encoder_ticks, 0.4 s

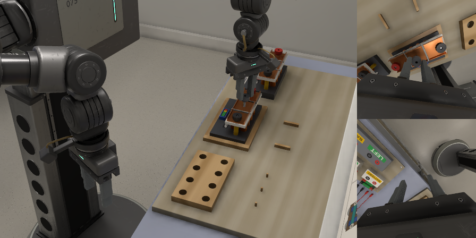R joints 120 47 -119 124 -74 13 86, 441 -325 191, 0 0 -100, -97 23 0, 55. L joints 107 35 -115 121 -70 5 150, 453 241 132, -1 0 -100, -40 -92 0, 25. Torso joints 744. Base. Camera 1039 -835 949, -49 64 -60, 80 60 -1
3409,2584,688,3455,1212,2193,3029,55,3268,2441,738,3419,1251,2105,3757,25,744,0,0,2048

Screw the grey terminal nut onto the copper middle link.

3408,2585,688,3455,1212,2193,3028,55,3263,2440,736,3417,1253,2099,3755,15,744,0,0,2048
